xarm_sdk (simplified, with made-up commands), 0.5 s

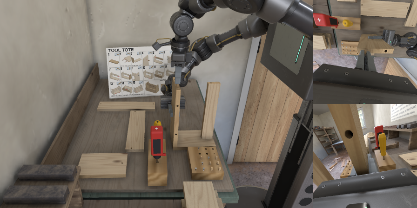R 530 -21 175, 0 100 0, 100 0 -1, 18. L 531 9 347, 0 0 -100, -22 -98 0, 6. Base. Camera 663 854 741, -5 -86 -51, -100 6 1
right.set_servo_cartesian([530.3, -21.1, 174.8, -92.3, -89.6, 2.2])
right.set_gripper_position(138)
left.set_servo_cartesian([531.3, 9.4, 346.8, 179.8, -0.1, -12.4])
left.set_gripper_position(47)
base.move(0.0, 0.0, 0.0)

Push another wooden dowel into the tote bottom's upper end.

right.set_servo_cartesian([530.3, -21.1, 174.7, -90.3, -89.0, 0.2])
right.set_gripper_position(1)
left.set_servo_cartesian([531.3, 10.1, 342.3, 179.8, 0.2, -12.4])
left.set_gripper_position(0)
